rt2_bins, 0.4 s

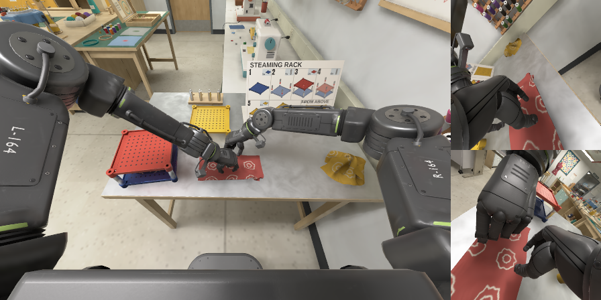R 509 -31 56, -9 1 -100, 19 98 -1, 17, tips 12 19 105, 12 61 106, 5 36 62, -8 33 55, -18 32 50. L 430 -10 55, 5 0 -100, -17 99 -1, 18, tips 12 -18 105, 13 -61 106, 6 -36 62, -8 -34 56, -18 -33 50. Base. Head 0 52. Camera 130 0 565, 61 0 -79, 0 -100 0

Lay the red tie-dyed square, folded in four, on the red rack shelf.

0 129 134 105 128 130 150 200 128 128 128 128 128 128 128 128 128 128 128 128 128 128 128 130 121 105 130 127 106 199 128 128 128 128 128 128 128 128 128 128 128 128 128 128 128 128 128 128 128 128
